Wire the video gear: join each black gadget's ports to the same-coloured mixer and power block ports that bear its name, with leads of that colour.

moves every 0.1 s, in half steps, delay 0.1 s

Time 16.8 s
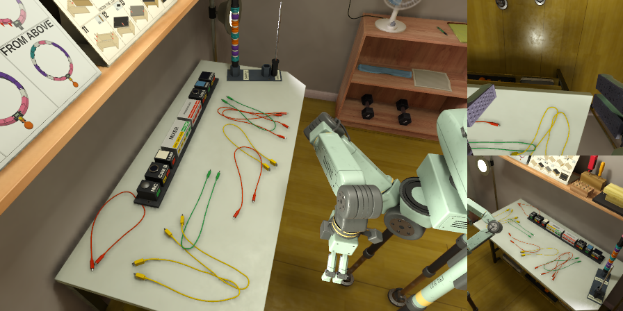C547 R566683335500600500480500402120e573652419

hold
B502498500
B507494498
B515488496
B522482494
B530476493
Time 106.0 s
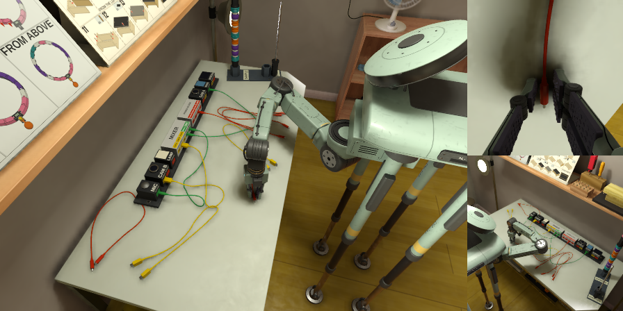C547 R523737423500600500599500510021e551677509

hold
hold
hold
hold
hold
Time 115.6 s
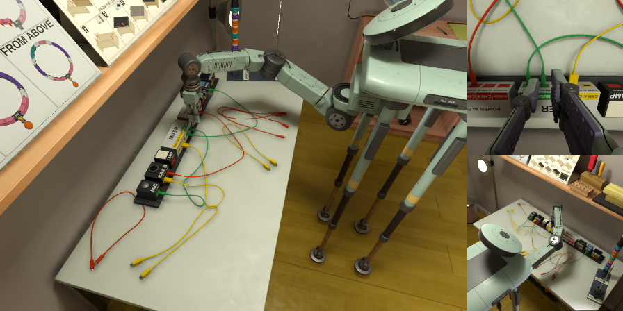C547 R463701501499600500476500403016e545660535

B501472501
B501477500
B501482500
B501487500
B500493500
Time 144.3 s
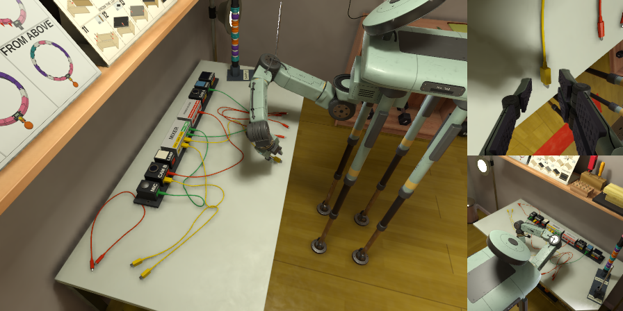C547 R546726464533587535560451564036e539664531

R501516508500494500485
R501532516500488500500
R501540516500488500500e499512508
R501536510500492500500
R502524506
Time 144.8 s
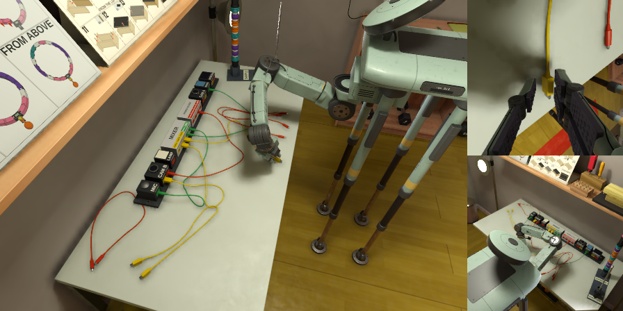C547 R546732467531587538555451568021e539666532

R502510504
R507504508
R511502513
R513504515498500502500
R511506515496500504500
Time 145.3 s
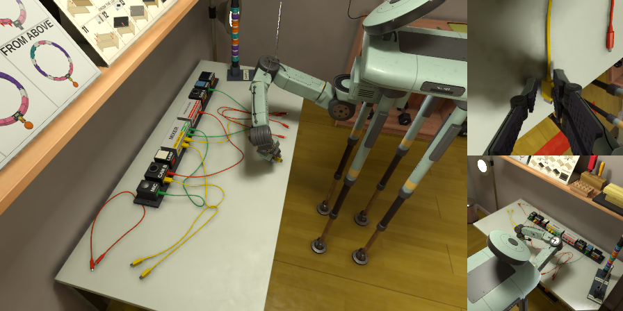C547 R547734469531587538554451568021e539667534

R509506511492500507500
R507506510487500511500
R507506510477502518500
R507506510468502525500e538492577
R505506508464500529500
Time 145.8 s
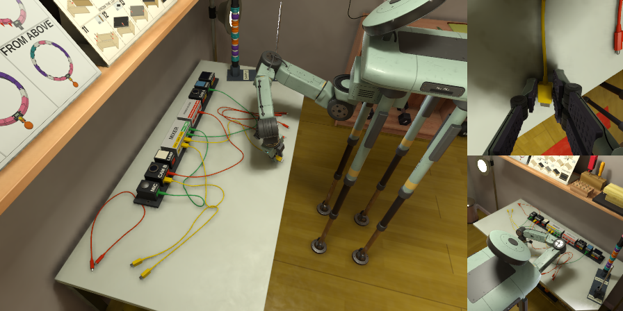C547 R550735472521594526559466573021e543667543

R504506504466500529500
R504506504470500524500
R502504504477500518500
R500504502487500509500
R500504500494500502479
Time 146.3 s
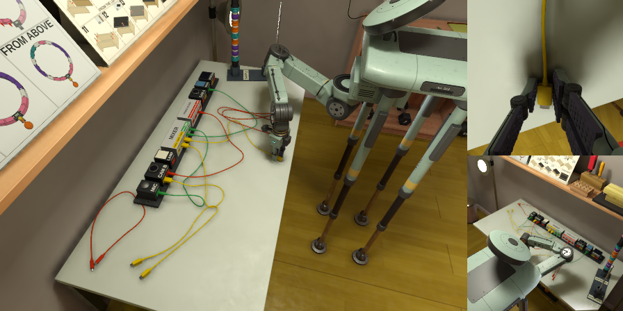C547 R551737473500600501563499578021e553669562

hold
hold
hold
hold
hold
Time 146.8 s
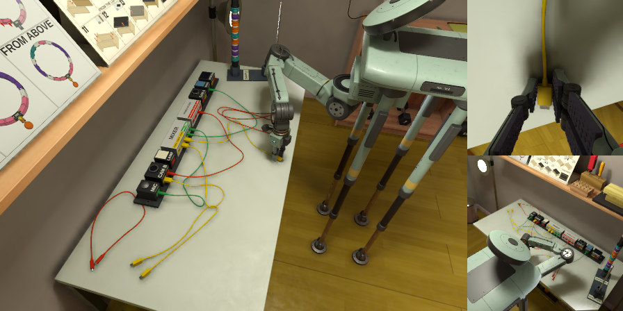C547 R551737473500600500563500578019e554670563

hold
hold
R500484500e506484500
R498462502500502500500e510478501
R495428508500508500500e521468508
R488408521500518500500e531464518
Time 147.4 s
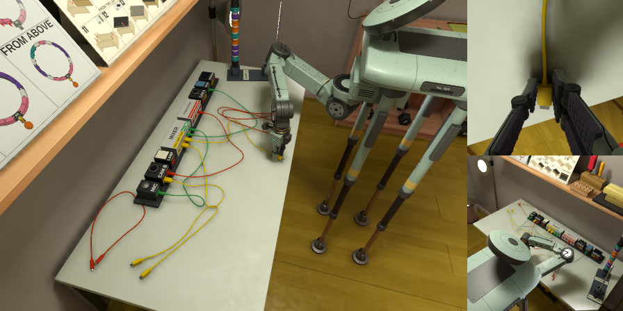C547 R551733473499600500563501578019e555667563

R470410552500540500500e555466542
R454432584500560500500e575476560
R440462607498574502500e590488569
R435486615498580502500e589494563
R433500621500582504500e579510556
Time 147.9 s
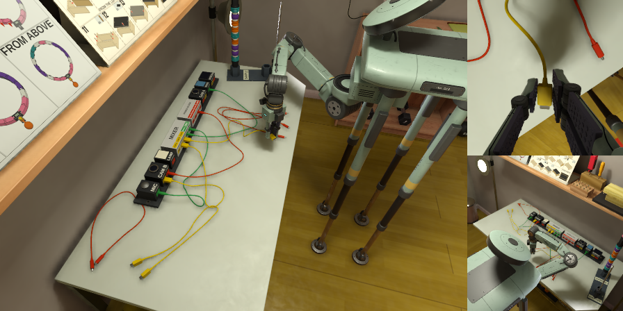C547 R542715488498600499588502548019e571661575

R433502621502580504500e558528548
R433502621502580504500
R435500617502580504500
R435500617502580504500
R435500617502580504500e533486508
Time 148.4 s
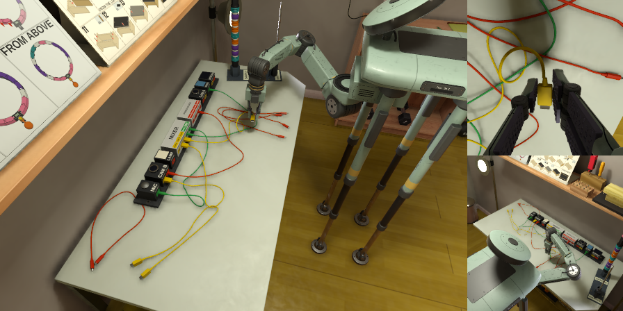C547 R525714520495600501597505477019e587665587

R433502619504580504500e520482500
R433500621504580504500e510484497
R433500617504578504500e496490494
R435500617504578504500e483490489
R435502617506580502500e475492486
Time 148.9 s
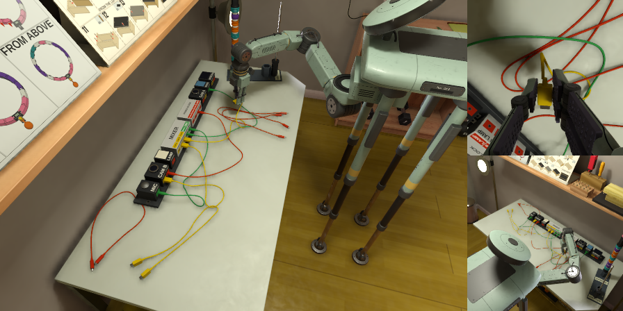C547 R508714551495600506558507419019e591662587

R435502617506580502500e460496481
R435502617506576502500e450504478
R435508617506572502500e442510474
R444522611504554502500
R454536602504536502500
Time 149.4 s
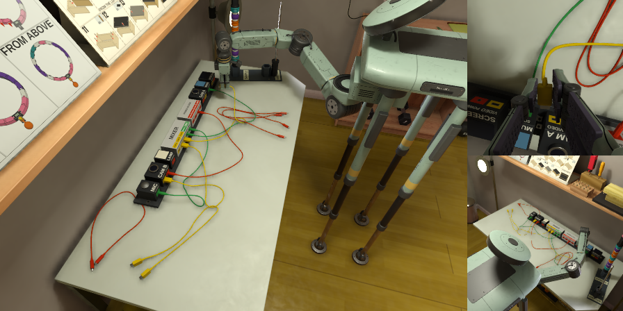C547 R492715581501599510493510401019e581662582

R471550587504518500500
R485554565
R494544547
R498528526
R499512512
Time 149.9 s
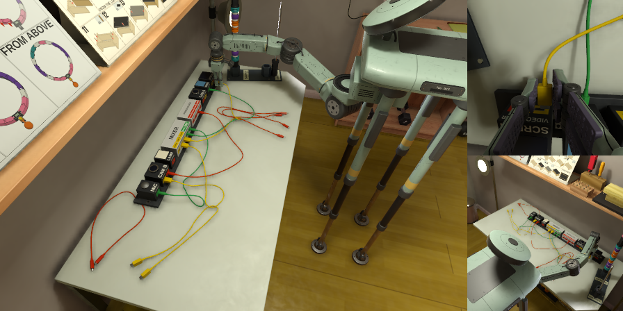C547 R486726602503599511476512404019e572672581

hold
hold
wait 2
R498502500500500502500
R494502502
R490502503500500502500
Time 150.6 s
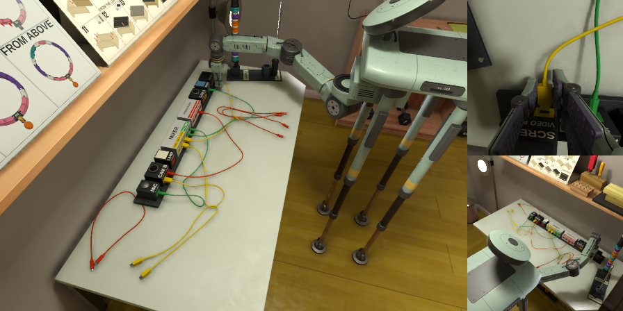C547 R485728603503599512477512404019e573673581

R488500501
R490500503
R490500503
R488500503e489498491
R486500503e487496489
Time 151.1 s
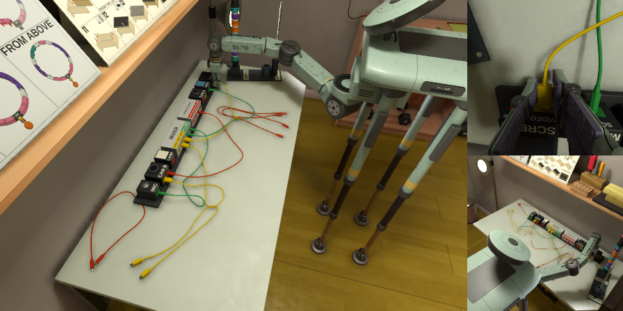C547 R483728604502599512476512404019e570674580

R486500503
R484500503
R484500503
R482500503
R478502504
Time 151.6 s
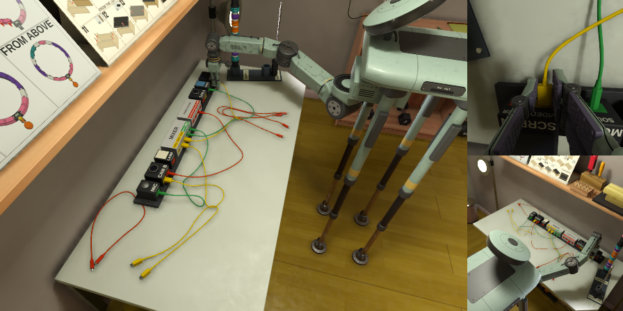C547 R482728605503599512477512404019e567674577

R474502506
R498502500500500502500
R500502498502500504500
hold
hold
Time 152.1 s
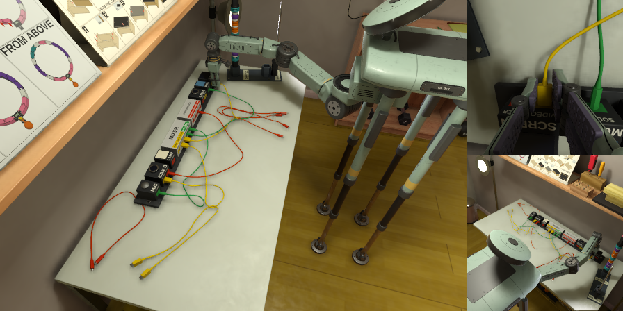C547 R481728605503599511477512403019e567674578

hold
hold
R500500498500500502500
R502500498
hold
hold
